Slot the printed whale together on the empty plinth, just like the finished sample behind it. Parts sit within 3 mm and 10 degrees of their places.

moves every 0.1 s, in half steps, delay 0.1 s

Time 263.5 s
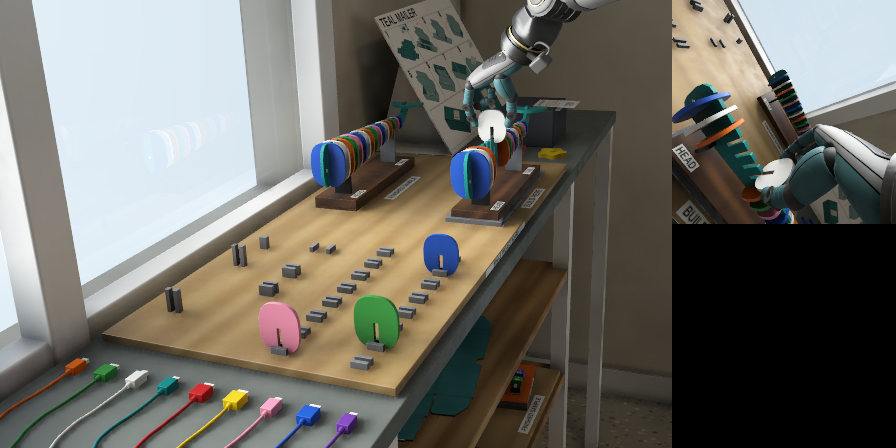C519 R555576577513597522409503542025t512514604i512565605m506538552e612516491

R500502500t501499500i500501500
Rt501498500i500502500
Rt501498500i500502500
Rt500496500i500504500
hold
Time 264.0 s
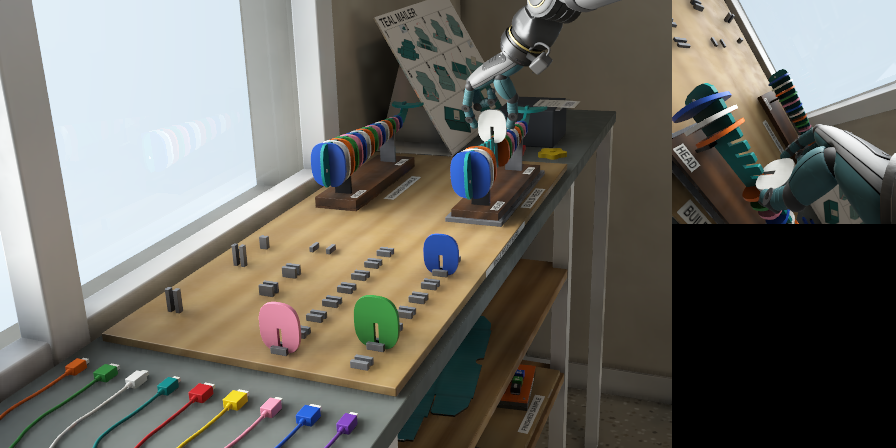C519 R555576577513597522409503542029t512511605i512567605m506538552e612516491

Rt500498500i500502500m500499504
Rm500500505
Rm500500505
Rm500500505
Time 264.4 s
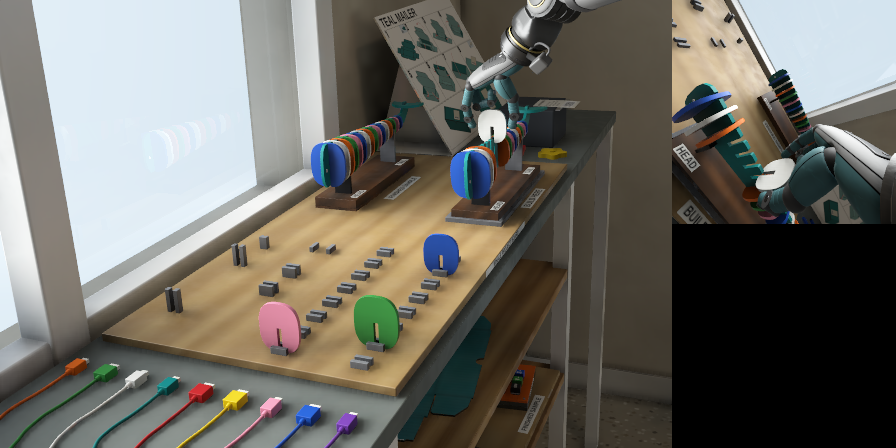C519 R555576577513597522409503542033t512508605i512570605m506537556e612516491

R500498500m500500504
Rm500499504
R498500499
R500504500
R500512500
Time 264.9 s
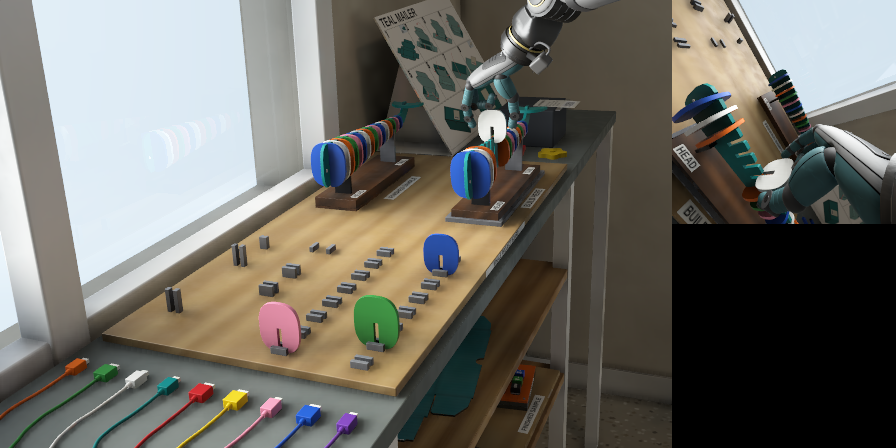C519 R555576577513597522409503542033t512508604i512570605m506537562e612516491

R502520501
R503530502m499500501
R503536502
R500540503
